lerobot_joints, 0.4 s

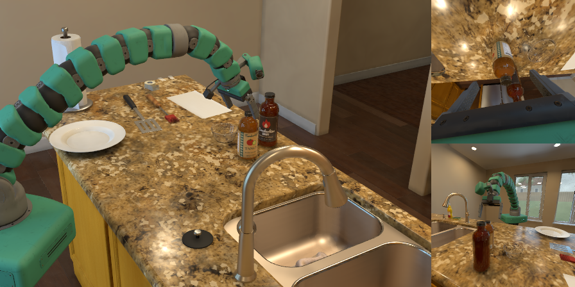R joints 49 18 -3 10 10 20 -14, 617 -535 186, 38 -24 -89, 53 85 0, 110. Torso joints 383. Camera -1020 -875 883, 87 23 -44, 26 -97 1
{"j1.pos": 49.2, "j2.pos": 18.3, "j3.pos": -3.3, "j4.pos": 9.5, "j5.pos": 9.9, "j6.pos": 20.3, "j7.pos": -13.7, "grip.pos": 100, "t1.pos": 383.5}

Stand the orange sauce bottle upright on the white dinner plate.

{"j1.pos": 55.1, "j2.pos": 20.4, "j3.pos": -7.9, "j4.pos": 8.2, "j5.pos": 12.6, "j6.pos": 19.7, "j7.pos": -11.4, "grip.pos": 100, "t1.pos": 385.0}
